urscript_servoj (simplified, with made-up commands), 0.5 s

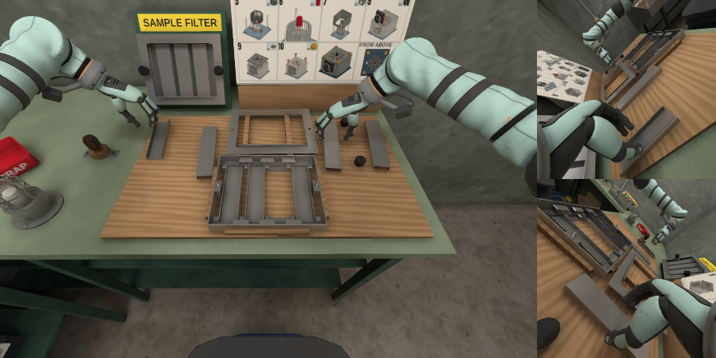R joints 84 54 -60 68 138 -84 -33, 617 -168 48, 0 0 -100, 11 99 0, 49, tips 13 9 104, 18 70 105, 3 70 105. L joints 84 58 -54 46 150 -105 -43, 636 315 76, 0 -1 -100, -14 99 -1, 21, tips 13 -23 105, 18 -57 105, 3 -57 105. Torso joints 175. Base. Head 0 40. Camera 189 1 423, 61 0 -79, 0 -100 0
right: servoj([1.4681, 0.9350, -1.0510, 1.1870, 2.4154, -1.4718, -0.5673])
right: rq_move(101)
right: set_thumb([0.013, 0.009, 0.104])
right: set_index([0.018, 0.070, 0.105])
right: set_middle([0.003, 0.070, 0.105])
left: servoj([1.4670, 1.0159, -0.9414, 0.8075, 2.6218, -1.8367, -0.7454])
left: rq_move(187)
left: set_thumb([0.013, -0.023, 0.105])
left: set_index([0.018, -0.057, 0.105])
left: set_middle([0.003, -0.057, 0.105])
set_torso([0.175])
set_base([0.000, 0.000, 0.0000])
set_head([-0.0002, 0.6978])

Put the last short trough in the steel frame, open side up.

right: servoj([1.4690, 0.9359, -1.0505, 1.1877, 2.4168, -1.4729, -0.5667])
right: rq_move(100)
right: set_middle([0.003, 0.071, 0.106])
left: servoj([1.4068, 0.9541, -0.8291, 0.7338, 2.5168, -1.8618, -0.7753])
left: set_index([0.018, -0.056, 0.105])
set_base([0.000, 0.000, -0.0003])
